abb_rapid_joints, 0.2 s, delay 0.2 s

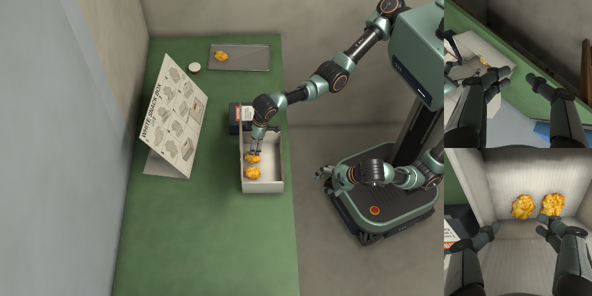R joints 58 -14 46 -13 -97 -57, 695 -123 871, 15 -7 -99, 41 91 0, 61, tips 0 -39 145, 12 38 147, -12 38 147. L joints 21 7 112 37 -103 -71, 556 157 910, 38 -47 -79, 6 87 -49, 25, tips 0 22 145, 12 -20 147, -12 -20 147. Torso joints 641. Base. Camera 1125 788 2368, -17 -53 -83, -92 39 -6
T_ROB_R: MoveAbsJ [57.9,-13.6,46.2,-13.1,-96.7,-56.9], vmax, fine, tool0;
T_ROB_R: g_MoveTo 60.6;
T_ROB_R: Set_thumb [0.0,-39.4,145.2];
T_ROB_R: Set_index [11.5,38.5,146.6];
T_ROB_R: Set_middle [-11.5,38.3,146.7];
T_ROB_L: MoveAbsJ [20.9,7.4,111.7,36.7,-103.2,-70.5], vmax, fine, tool0;
T_ROB_L: g_MoveTo 24.7;
T_ROB_L: Set_thumb [0.0,21.5,145.2];
T_ROB_L: Set_index [11.5,-20.1,146.7];
T_ROB_L: Set_middle [-11.5,-20.4,146.9];
Set_torso [641.0];
Set_base [0.0,0.0,0.0];

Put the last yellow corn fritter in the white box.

T_ROB_R: MoveAbsJ [49.6,-7.7,67.2,-11.8,-107.1,-65.6], vmax, fine, tool0;
T_ROB_R: g_MoveTo 64.2;
T_ROB_R: Set_thumb [0.0,-41.4,145.2];
T_ROB_R: Set_index [11.5,39.1,146.6];
T_ROB_R: Set_middle [-11.5,40.4,146.7];
T_ROB_L: MoveAbsJ [21.0,7.4,111.7,36.7,-103.3,-70.5], vmax, fine, tool0;
T_ROB_L: g_MoveTo 24.6;
T_ROB_L: Set_thumb [0.0,21.0,144.6];
T_ROB_L: Set_index [11.5,-20.0,146.8];
T_ROB_L: Set_middle [-11.5,-20.3,146.9];
Set_base [0.1,0.1,0.0];
